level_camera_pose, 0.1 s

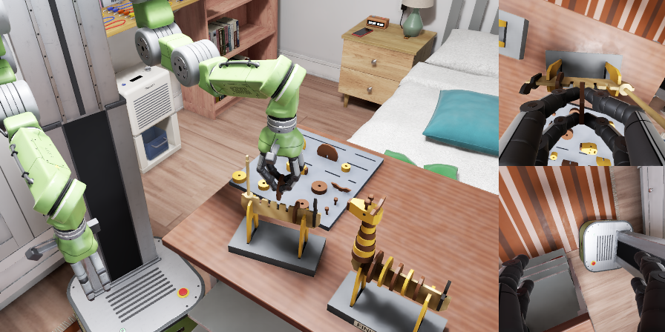R -388 764 627, -14 97 18, -61 -23 76, 126, tips 18 -74 147, 18 74 147, -18 74 147, -18 -74 147. L 54 640 754, 0 100 0, -94 0 34, 0, tips 18 7 146, 18 -8 146, -18 -8 146, -18 7 146. Base. Camera 855, -2 62 79, 100 3 0
R403691407486597518439477576126t500500500i500500500m500500500r500500500 L513660439500600500406500534000t500500500i500500500m500500500r500500500 B500500500

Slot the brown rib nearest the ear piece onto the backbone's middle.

Rr500500501 L512660437500600500407500537000t500478488i500533479m500533479r500468480
